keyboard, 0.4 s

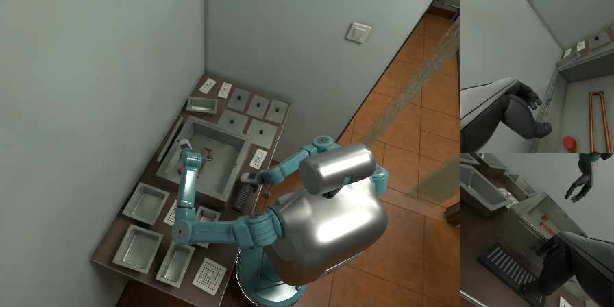R 175 1333 608, 0 100 0, -91 0 41, 46, tips 15 5 124, 15 89 125, 6 43 75. L -127 1218 725, -9 98 19, 40 20 -89, 41, tips 15 -19 124, 21 -75 126, 4 -75 125. Base. Camera 1426, 6 86 51, 100 -7 0

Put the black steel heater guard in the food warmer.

R> d1 f46 w1 L> x1
